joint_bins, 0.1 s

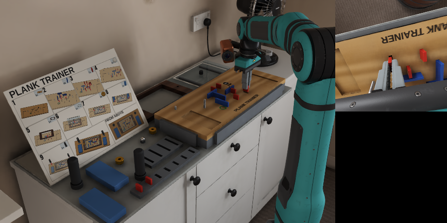R joints 19 -4 111 0 73 -43, 574 -174 94, 0 0 -100, -41 91 0, 6. Camera -563 661 792, 79 -35 -50, -42 -91 -3

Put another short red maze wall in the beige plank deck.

128 128 129 128 127 128 0
